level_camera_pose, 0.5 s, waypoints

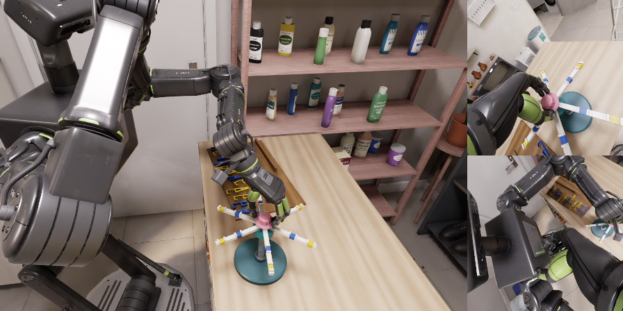R -247 231 542, -82 57 12, 51 60 62, 49, tips 15 15 124, 21 79 125, 4 79 125, -12 80 122, -27 82 110. L 91 568 518, 0 100 0, -92 0 39, 39, tips 15 -20 125, 24 -73 125, 6 -74 126, -10 -41 66, -22 -39 60. Base. Camera 759, 1 59 81, 100 -2 0
R438558385418557512551560562049t500500500i500500500m500500500r500500500l500500500 L523642379500600500408500539039t500500500i500500500m500500500r500500500l500500500 B500500500

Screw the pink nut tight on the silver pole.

R438558385418557512551560562050 L523642379500600500420501440039
